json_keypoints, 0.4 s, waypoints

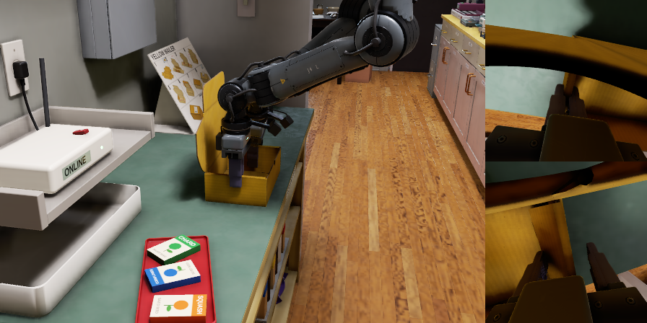R 318 -114 842, 5 -25 -97, 0 -97 25, 60. L 319 113 861, 0 0 -100, 0 -100 0, 9. Base. Camera 62 1231 1350, 20 -91 -36, -98 -21 0
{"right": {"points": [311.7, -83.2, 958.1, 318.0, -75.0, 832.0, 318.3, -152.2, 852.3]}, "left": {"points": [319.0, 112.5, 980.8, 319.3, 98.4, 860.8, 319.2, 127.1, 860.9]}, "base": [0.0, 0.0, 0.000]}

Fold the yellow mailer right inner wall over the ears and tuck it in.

{"right": {"points": [310.9, -84.4, 958.0, 317.5, -99.4, 838.0, 317.6, -131.6, 846.6]}, "left": {"points": [316.6, 111.6, 975.0, 316.6, 98.6, 855.0, 316.5, 124.6, 855.0]}, "base": [0.0, -0.1, 0.000]}
